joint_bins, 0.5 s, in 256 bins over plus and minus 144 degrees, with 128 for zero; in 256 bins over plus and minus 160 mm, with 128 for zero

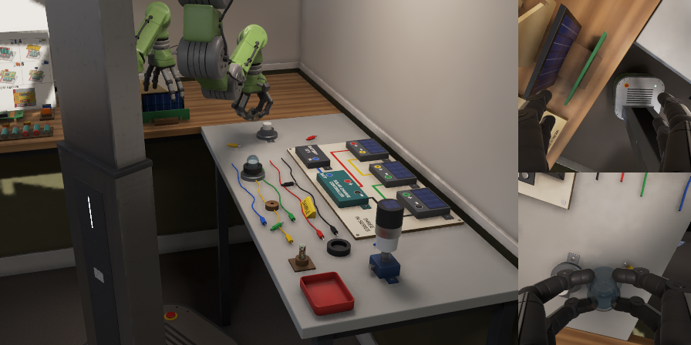R joints -30 -11 53 62 132 131 -7, 436 9 95, 0 -1 -100, -98 19 0, 18, tips 18 -18 130, 18 16 131, -18 15 130, -18 -16 131. L joints 27 -37 54 98 66 -155 128, 325 325 137, 0 0 -100, 0 -100 0, 126, tips 18 74 147, 18 -74 147, -18 -74 147, -18 74 147. Torso joints 839. Base. Camera -890 -1333 807, 64 63 -43, 70 -71 0

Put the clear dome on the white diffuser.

130 147 114 116 135 116 134 5 128 128 128 128 128 128 128 128 128 128 128 128 128 128 128 128 128 128 128 255 128 128 128 128 128 128 128 128 128 128 128 128 128 128 128 128
